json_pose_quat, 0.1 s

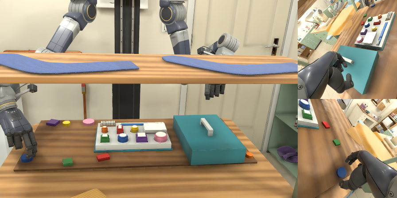R 630 -355 47, 0 0 -100, 76 64 0, 60, tips 15 9 125, 24 84 126, 6 84 126, -10 40 66, -22 39 60. L 455 309 151, 0 0 -100, -82 58 0, 11, tips 18 -28 107, 17 -66 108, 6 -44 74, -10 -40 66, -21 -39 60. Base. Camera 1468 -67 541, -93 12 -35, 11 99 4
{"right": {"position": [0.630, -0.355, 0.047], "rotation": [0.002, -0.421, -0.907, -0.002], "gripper": 0.060, "thumb": [0.015, 0.009, 0.125], "index": [0.024, 0.084, 0.126], "middle": [0.006, 0.084, 0.126], "ring": [-0.010, 0.040, 0.066], "little": [-0.022, 0.039, 0.060]}, "left": {"position": [0.455, 0.309, 0.151], "rotation": [0.000, -0.461, 0.888, 0.001], "gripper": 0.011, "thumb": [0.018, -0.028, 0.107], "index": [0.017, -0.066, 0.108], "middle": [0.006, -0.044, 0.074], "ring": [-0.010, -0.040, 0.066], "little": [-0.021, -0.039, 0.060]}, "base": [0.000, 0.000, 0.000]}

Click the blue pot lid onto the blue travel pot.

{"right": {"position": [0.631, -0.354, 0.036], "gripper": 0.055, "thumb": [0.015, 0.013, 0.125], "index": [0.024, 0.080, 0.126], "middle": [0.006, 0.080, 0.126], "little": [-0.021, 0.039, 0.060]}, "left": {"gripper": 0.012, "index": [0.017, -0.065, 0.108], "ring": [-0.010, -0.040, 0.065]}}
